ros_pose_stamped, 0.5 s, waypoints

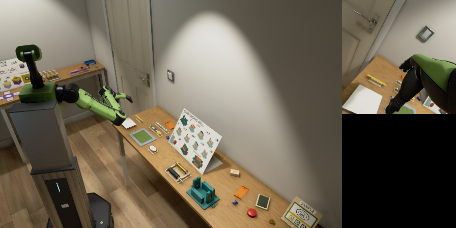R 417 -458 233, 7 -21 -97, 41 -88 22, 96, tips 15 -12 123, 21 106 124, 4 106 125, -12 106 122. Base. Camera -1473 -560 1390, 82 -12 -56, -16 -99 -2
pose: {position: {x: 0.4168, y: -0.4582, z: 0.2333}, orientation: {x: 0.971, y: 0.212, z: 0.013, w: 0.112}}
gripper: {position: 0.0960}
thumb: {thumb_x: 0.0147, thumb_y: -0.0123, thumb_z: 0.1230}
index: {index_x: 0.0213, index_y: 0.1061, index_z: 0.1241}
middle: {middle_x: 0.0040, middle_y: 0.1061, middle_z: 0.1252}
ring: {ring_x: -0.0123, ring_y: 0.1062, ring_z: 0.1217}
base: {forward: 0.0000, left: 0.0000, turn_left: 0.000}

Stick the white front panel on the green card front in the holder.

pose: {position: {x: 0.4553, y: -0.4644, z: 0.0374}, orientation: {x: 0.970, y: 0.233, z: 0.068, w: -0.004}}
thumb: {thumb_x: 0.0147, thumb_y: -0.0127, thumb_z: 0.1237}
index: {index_x: 0.0213, index_y: 0.1060, index_z: 0.1243}
middle: {middle_x: 0.0039, middle_y: 0.1062, middle_z: 0.1252}
ring: {ring_x: -0.0122, ring_y: 0.1068, ring_z: 0.1215}
